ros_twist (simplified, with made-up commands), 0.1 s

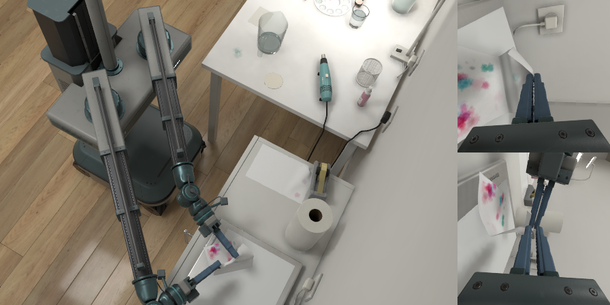R 704 -482 922, 37 92 -13, 5 12 99, 8. L 736 -422 916, 92 -35 -16, 15 -6 99, 2. Camera 811 -786 2423, -16 40 -90, 87 49 6

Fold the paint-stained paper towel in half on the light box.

right_twist: {linear: {x: 0.007, y: 0.013, z: 0.000}, angular: {x: 0.00, y: 0.00, z: 0.00}}
right_gripper: {position: 0.009}
left_twist: {linear: {x: 0.000, y: 0.000, z: 0.000}, angular: {x: 0.00, y: 0.00, z: 0.00}}
left_gripper: {position: 0.000}
